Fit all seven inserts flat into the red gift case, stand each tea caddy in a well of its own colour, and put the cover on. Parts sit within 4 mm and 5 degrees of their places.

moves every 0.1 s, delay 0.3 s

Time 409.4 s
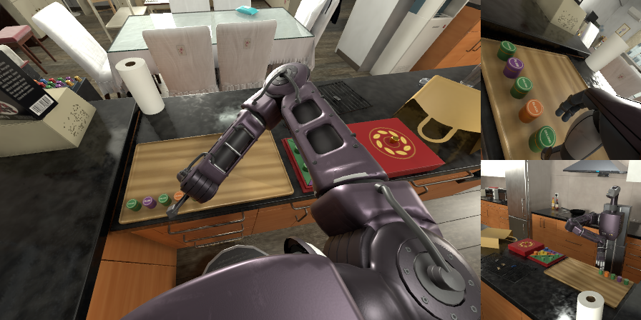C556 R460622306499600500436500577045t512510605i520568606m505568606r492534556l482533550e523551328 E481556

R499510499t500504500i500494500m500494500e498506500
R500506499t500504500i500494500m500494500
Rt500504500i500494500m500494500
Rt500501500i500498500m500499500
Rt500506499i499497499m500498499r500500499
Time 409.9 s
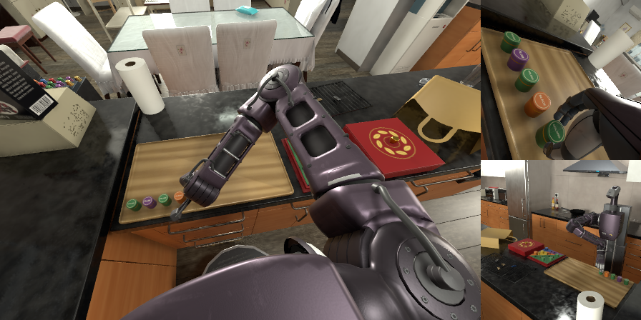C556 R460628306500600500436500576029t513517605i520559606m505559606r492534556l482533550e520552328 E481556

Rt501511498i499496499m500496498r500500498l500500498
R499496499t501513497i499494498m500494498r500500497
R499490499
R499480499t501514497i499492498m499493498r500500498l501500498
R501473500t501513497r500500498e506475501
R506470505r500500498l501500498e507463498
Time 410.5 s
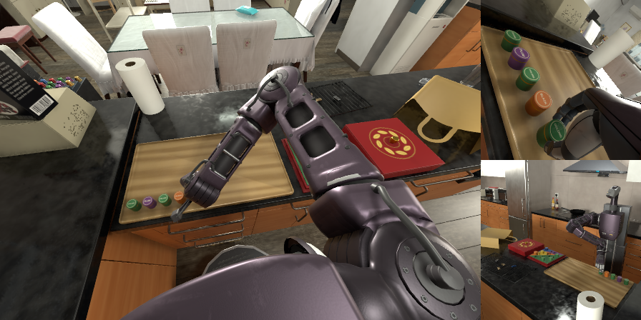C556 R460627306500600500436500576026t513518604i520557606m506557605r492534553l482533548e521551328 E481556

R514474512500502500500e516462498
R527482522500504500500r500500498l500500498e534471500
R539491531500505500500e556489502
R552496540500506500500e572496498
R558497545500508500500r500501498l500501499e584503492
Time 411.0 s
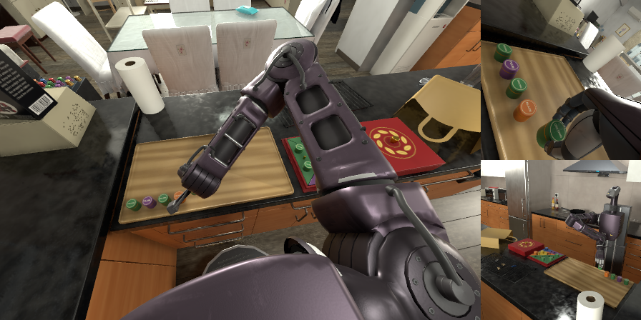C556 R464615309500600500437500577025t512518604i520556605m505556606r492533551l483533546e528537328 E481556

R562496545500509500500e587512482
R563496545500509499500e587518474
R565497543500508499500e581523465
R566498541500508499500e572517460
R567499539501508500500e561515457
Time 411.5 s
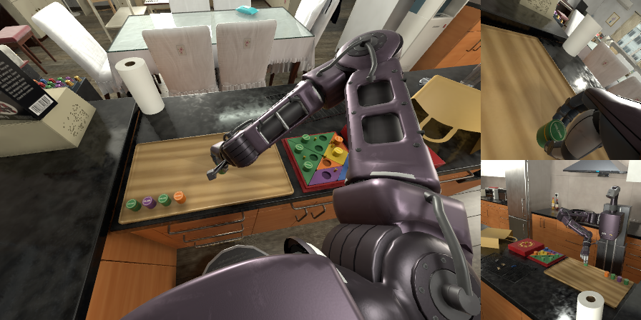C556 R489613328499600500446500584025t512518604i520556605m505556606r492534548l482534544e565540322 E481556

R568498537501509500500e550513457
R569499534501509499500
R571501531500509499500r499501499l500501499
R571501529500508499500
R572501527500508500500
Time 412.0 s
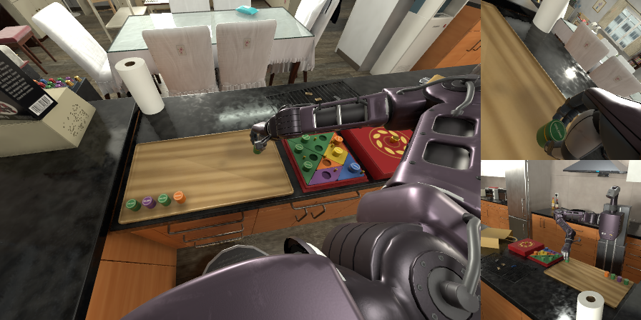C556 R524612349500600500459500591025t512518604i520556605m505556606r492534548l482534544e593547303 E481556

R574502525501508499500
R574502523501508499500
R571503520501508499500
R565503518500508500500
R555506514500507499500
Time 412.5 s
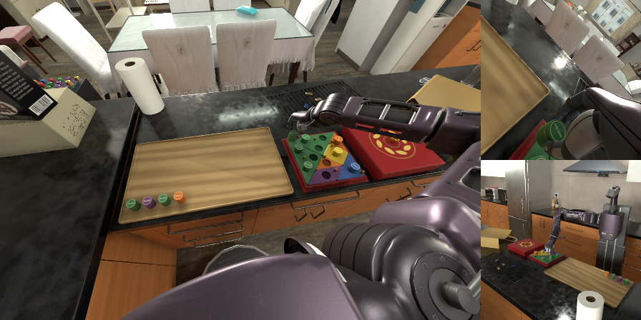C556 R555613361500600500471500596025t512518604i520556605m505556606r491535547l482535543e603551288 E481556

R543509511500505499500
R529508507501503499500
R517505505
R508502502
hold
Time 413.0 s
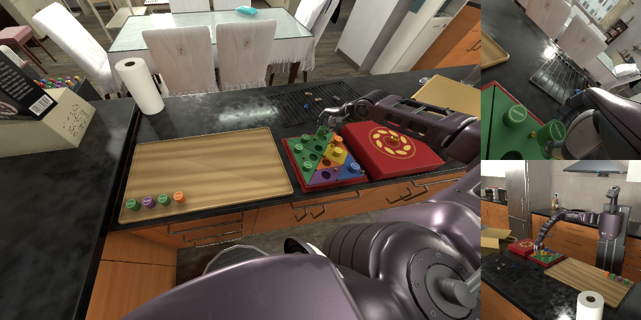C556 R582616369500600499481501598025t512518604i520556605m505556606r491535547l482535543e604553285 E481556

hold
hold
hold
hold
R498499500
R497499500
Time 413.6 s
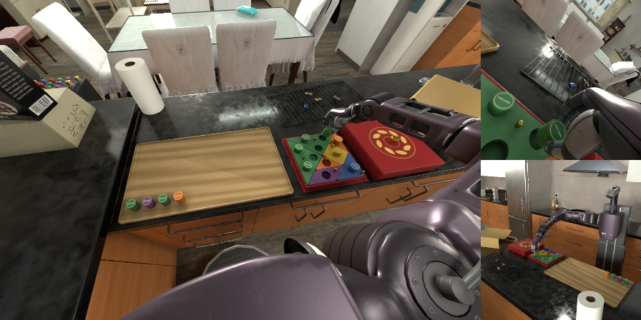C556 R586617370500600500482500598025t512518604i520556605m505556606r491535547l482535543e604553285 E481556

hold
hold
hold
R500507501494500502500
R501514502490500504500
R501516503490500504500
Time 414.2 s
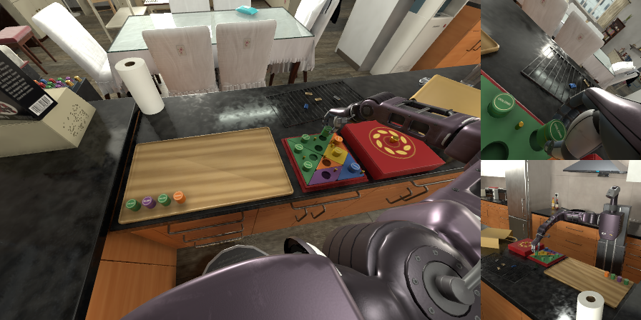C556 R585617370500600500482500598025t512518604i520556605m505556606r491535547l482535543e604553285 E481556

R500512502
R499506501
R499503499502500499500t500513497r500501500
R499502498505500498500
R498503496507500496500
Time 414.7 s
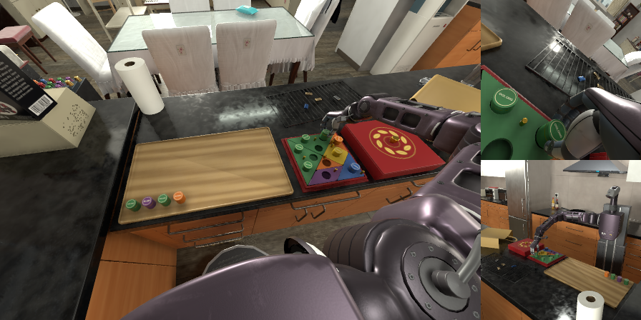C556 R586623371496599489481510598025t512518604i520556605m505556606r491535547l482535543e601553291 E481556

R497504496507500496500
R497505496506500497500
hold
hold
hold
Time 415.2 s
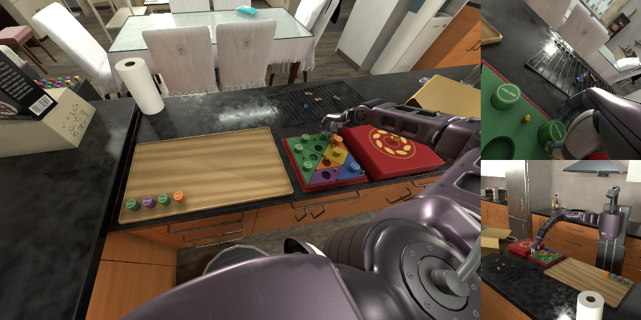C556 R585625370500600499482502598025t512518604i520556605m505556606r491536547l482535543e603553289 E481556

R498500499t501510498i499495499m501495498
Rt500503500i500498500m500498500
Rt500499500i500501500m500501500
R499499499t500497500i500503500m499503500
R499495499t500496500i500505500m500505500
R498490499t501490500i500512500m500512500r500500501l500499503
R491484496500499500500t501494500i500510500m500510500r500498505
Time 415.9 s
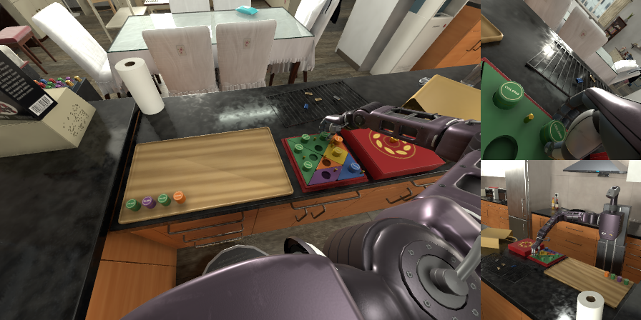C556 R585626370501600500482501598029t511516605i520558606m505558606r491536547l482535543e603553288 E481556

R482481492500498500500t501497500r500499504l501498505
R468484485500497500500i500501500l500500503
R455490478500495500500t500501500m501500500r500500502l500500501
R442496472500494500500l500500501
R435497469500493500500r500500502
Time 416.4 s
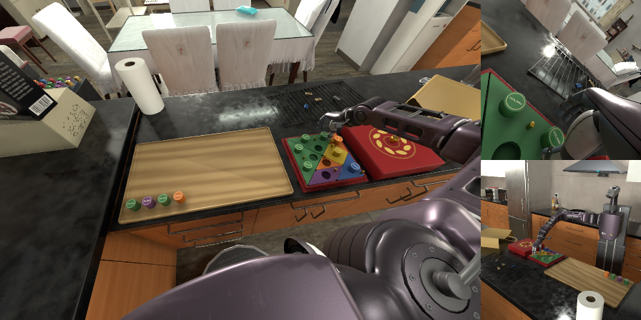C556 R577619366501600500479500598047t512509605i520569606m505569606r491535552l482534548e604553285 E481556

R430497468500493500500l500500501
R429497467500492500500r500500502l500500501
R429497467500492501500
R431498467499492501500e483497531
R430499467499492501500e475497538
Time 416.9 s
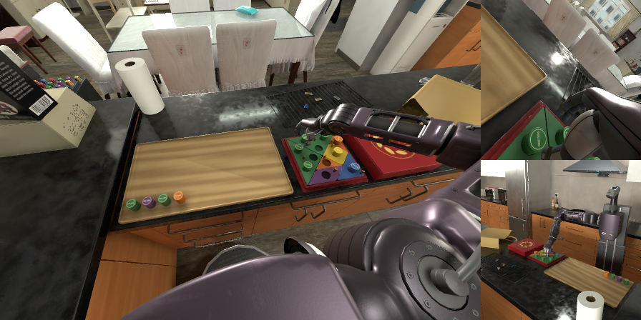C556 R547617352501600501468500595046t512510605i520568606m506569606r491534554l481534549e604553287 E481556

R430499467499493500500l501500501e467495545
R430499467500493500500
R430499466500492500500
R430501467500492501500l500499500
R430501467499492501500e435506544
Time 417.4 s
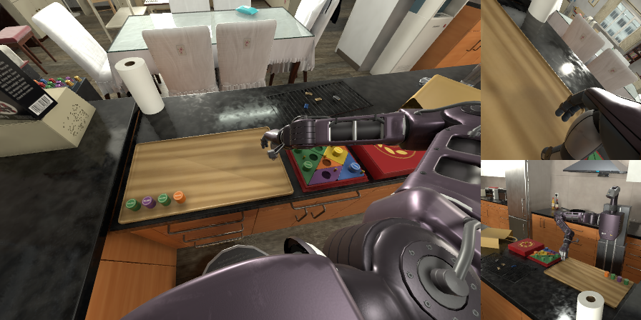C556 R517617338501600500458500591046t512510605i520568606m506569606r491534555l482533550e591551305 E481556

R429502466499493501500e423504540
R430502466500493500500
R430502466500492500500
R431503466500492500500
R435503468500493501500
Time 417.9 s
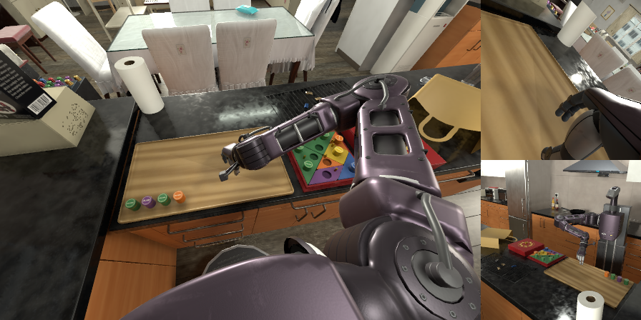C556 R485617322500600500447500585046t512510605i520568606m506569606r491534555l482533550e558554325 E481556

R441504471500494501500
R450506475500494500500
R460507481500495500500
R473506486
R484504491500498501500
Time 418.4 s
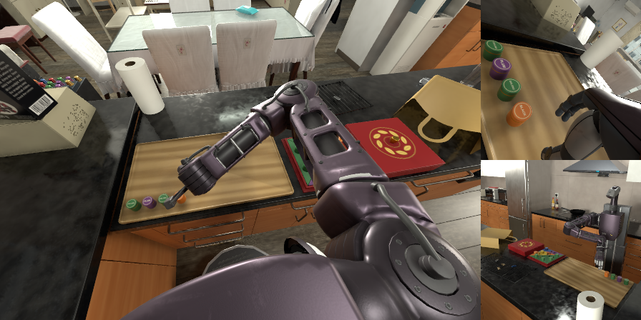C556 R455619308501600500438501578046t512510605i520568606m506569606r491534555l482533550e524559328 E481556

R492502495
hold
hold
hold
hold
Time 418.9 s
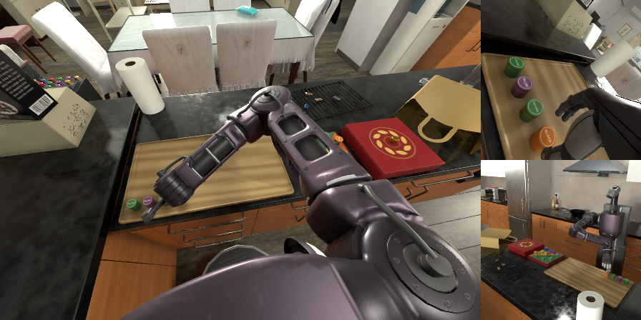C556 R447621304500600500435500576046t512510605i520568606m506569606r491534555l482533550e516561326 E481556

hold
R501500500
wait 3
R500506498t500505500i500495500m500494500e493490499
R500512498e491488499
R499515498t500505500i500494500m500494500e490492498
R499514498t500504500i500493500m500494500e492497498
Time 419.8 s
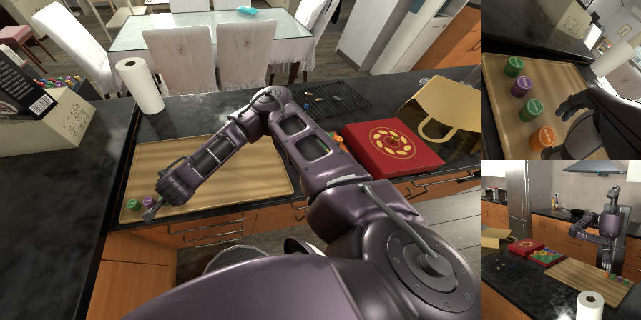C556 R448622304500600500435500576046t512510605i520568606m506569606r491534555l482533550e516560326 E481556

R500509499t500504500i500493500m500494500e493496498
R500505499t500504500i500493500m500494500e495495499
Rt500505500i500493500m500494500
Rt500501499i500497499m500498499
Rt501506498i499496498m499497498
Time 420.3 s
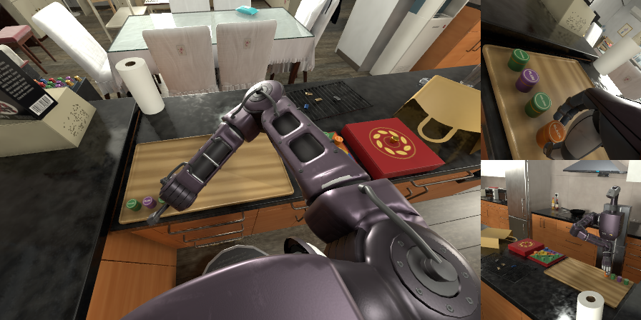C556 R448627304500600500435500576028t512517605i520557606m506558606r491534555l482533550e512557325 E481556

R500500499t501512498i499495498m499496498r500500498l501501498
R500496499t502515497i499494498m500495498
R500490499r500500498
R499480499i499493498r500500498l500500498e496475500
R500472500m500494498r500500498e497465499
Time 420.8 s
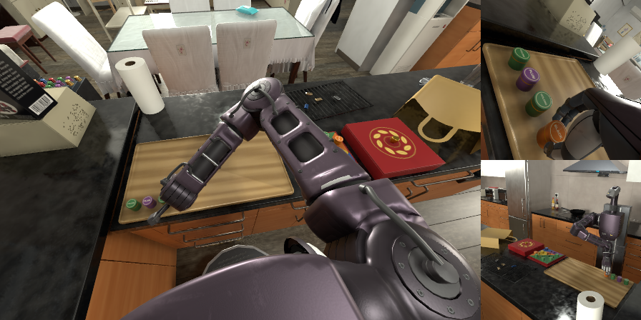C556 R448628304500600500435500576026t512517604i520556605m505556605r492534554l482533549e512556325 E481556

R506470504501502500500r500500498l500500498e503464500
R514474510500505500500t501512497r500500498l500500498e514467502
R526483521500509500500e523471503
R537491530500512500500r500500498l500501498e531471503
R549496537500515499500e543475504
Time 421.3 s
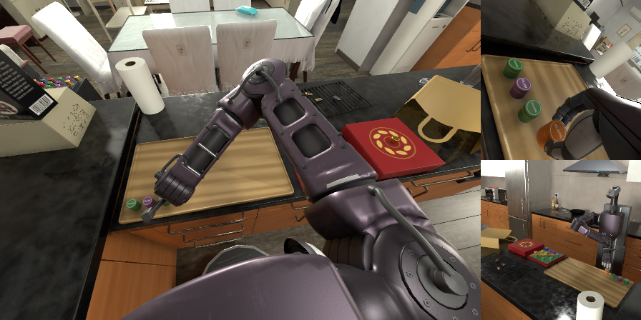C556 R449617305500600500436500577025t513518604i521556605m506556605r492534551l482533546e514543326 E481556

R555496540500517499500e553482504
R559496541500519499500r500501498l500501499e559490502
R560496540500519500500e562494498
R561497536500519500500e564500494
R562497532501519499500
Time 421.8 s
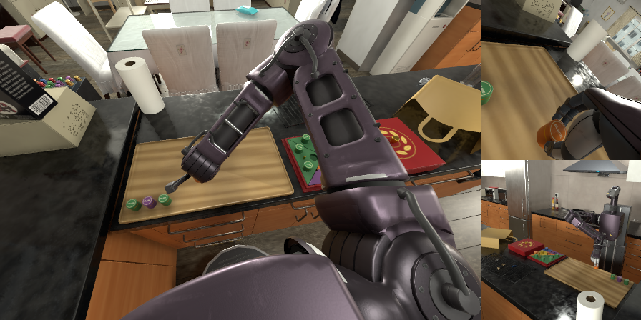C556 R470613321500600500455500589025t513518604i521556605m506556605r492534549l482534544e534534327 E481556

R563498528501519499500
R563499524500519499500r500501499e557503480
R564499519500519500500e555503476
R566500515500519499500e557507471
R566499510501519499500e558517466
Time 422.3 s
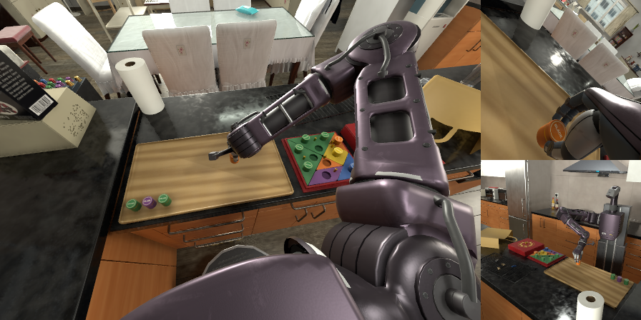C556 R499612337499600500485500599025t513518604i521556605m506556605r492535547l482535543e564535322 E481556

R567501507500519499500e559526459
R568501503500519499500e558531452
R570503499500519499500e551533447
R571503495501519499500e545529442
R571503493501518500500
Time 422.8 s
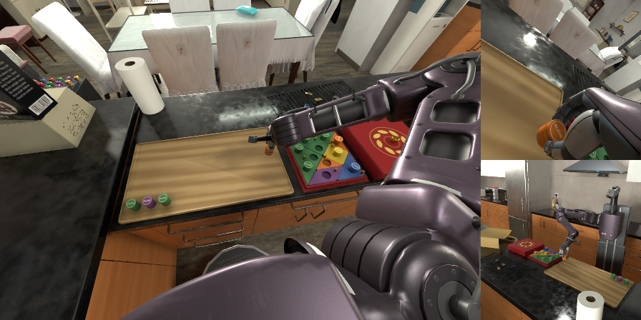C556 R531612343499600500516500599025t513518604i521556605m506556605r492536547l482535543e591543304 E481556

R568503491500518500500
R563504490500516499500e521515450
R553507491500514499500e513506462
R541508493500511499500e509500472
R527507495500508499500e505499483
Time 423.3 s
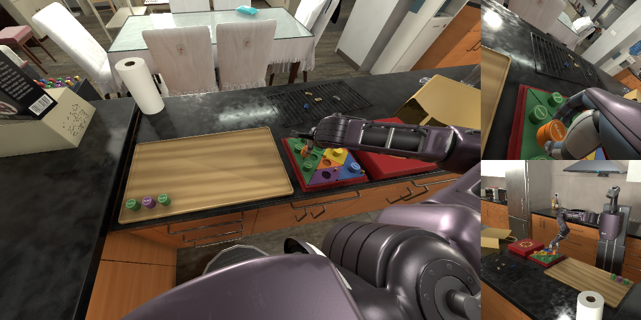C556 R564614341499600500544501590025t513518604i521556605m506556605r492536547l482535543e608555277 E481556

R517505497500505499500
R507502499
R502501500
R499500500
hold
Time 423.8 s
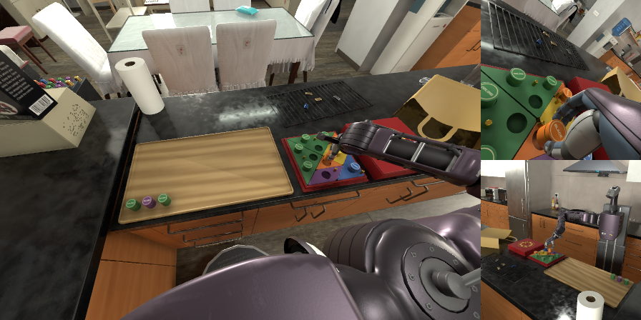C556 R580617338500600500557500582025t513518604i521556605m506556605r492536547l482535543e610555269 E481556

hold
hold
hold
R498499501
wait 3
R498507500501500494500
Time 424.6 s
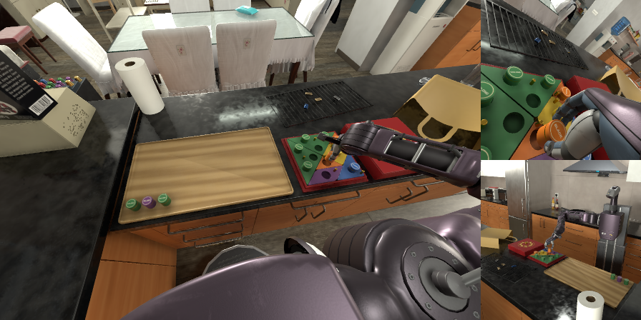C556 R580617338500600500557500582025t513518604i521556605m506556605r492536547l482535543e610555269 E481556

R497514500502500489500
R496516500503500489500
R496512500502500494500
R497507499
R498503499499500501500
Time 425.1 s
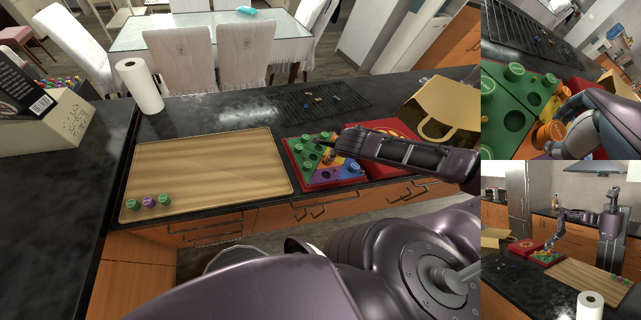C556 R580622339511599503557491582025t513518604i521556605m506556605r492536547l482535543e609555274 E481556

R500503499498500505500
R502503500498500508500
R503505501498500508500
R502505502498500506500
R501503501499500504500
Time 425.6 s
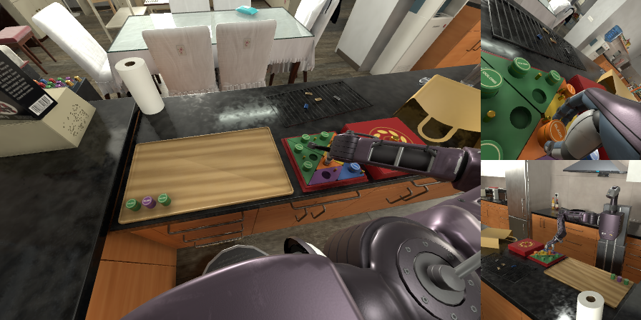C556 R580624338507600501557495582025t513518604i521556605m506556605r492536547l482535543e609555275 E481556

hold
hold
hold
R499501500t500506499i499496499m500497499
Rt501500500i500499500m500499500
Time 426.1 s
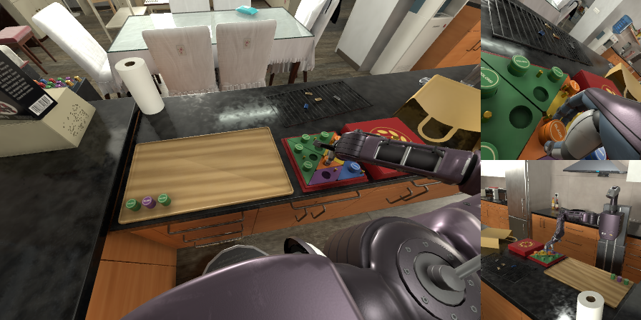C556 R580625339500600499557500582025t513518604i521556605m506556605r492536547l482535543e609555273 E481556

Rt500498500i500502500m500502500
R499499500t500496500i500505500m500505500
R499495500t500491500i500513500m500513500r500500501l500500501
R497490500t500492500m500511500r500498505l501498504
R490484501500498500500t500497500i499507500r500499504l500499503
R479481502500495500500t500501500m500501500r500498504l501499504
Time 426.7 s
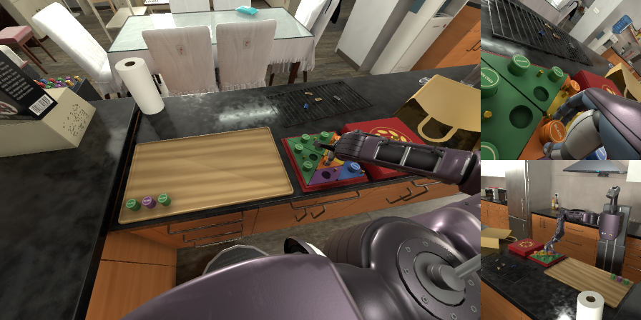C556 R580626339500600499557500582033t513514604i521559605m506560605r492536547l481535543e609555273 E481556

R463484506500491499500r500499504l500499503
R447491507500488500500
R433496509500485500500r500501503l500499502
R425497509500483500500r500500501
R421497507500481500500r500500501e466494559
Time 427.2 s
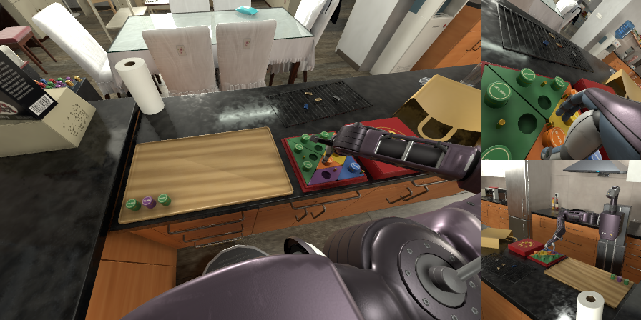C556 R571619340501600500550500586046t513510604i520569605m506568605r492533553l482533548e607554280 E481556

R420497504499481500500e459493558
R422497501500481500500e453493554
R422498497500481501500e449492550
R423498493500481501500
R425498489500481501500
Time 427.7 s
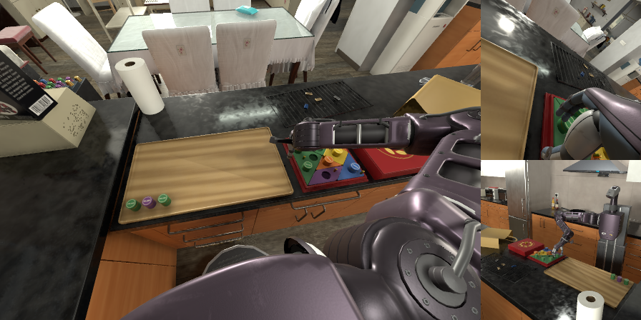C556 R536618343501600499524500597046t513510604i520569605m506568605r492534555l482532550e590551306 E481556

R427499484500481501500
R428500481500481501500
R428500476500481500500
R430501472500482500500
R431501467500482501500
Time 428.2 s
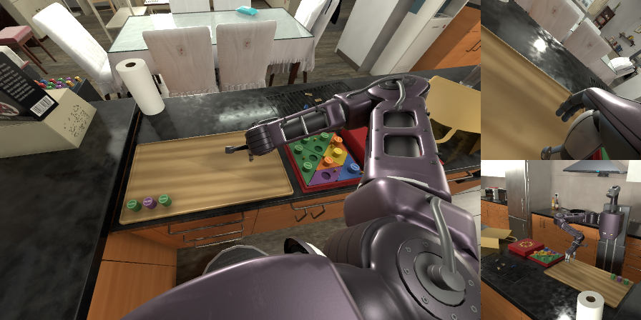C556 R501618339501600500493500600046t513510604i520569605m506568605r492534555l482532550e563552324 E481556

R431502463500481501500
R433502460500481501500
R434502457500481500500
R438503457500482501500
R443504459500483501500
